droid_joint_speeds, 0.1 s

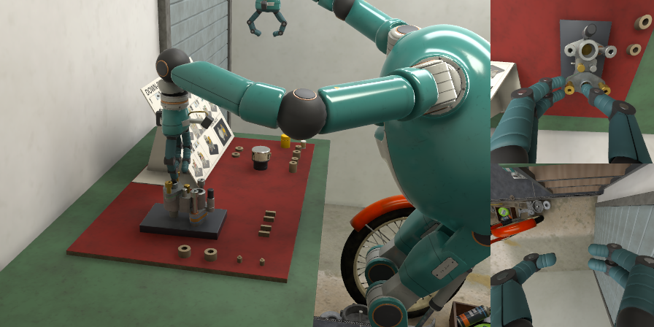R joints 111 85 -60 57 90 -112 -2, 540 -526 297, 1 0 -100, 100 1 1, 42, tips 0 -30 129, 12 29 130, -12 29 130. L joints 92 66 -48 72 -97 101 116, 606 347 136, 0 -1 -100, -1 100 -1, 24, tips 0 23 146, 12 -18 146, -12 -18 147. Torso joints 394. Base. Camera 262 1387 610, 16 -91 -39, -98 -19 2

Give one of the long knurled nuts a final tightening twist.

[0.00, 0.00, 0.00, 0.01, 0.00, 0.00, 0.01, 0.67, 0.000, 0.000, 0.000, 0.000, 0.000, 0.000, 0.000, 0.000, 0.000, 0.00, 0.18, 0.03, 0.14, 0.11, 0.08, -0.91, 0.83, 0.000, 0.000, 0.000, 0.000, 0.000, 0.000, 0.000, 0.000, 0.000, 0.000, 0.000, 0.000, 0.00]
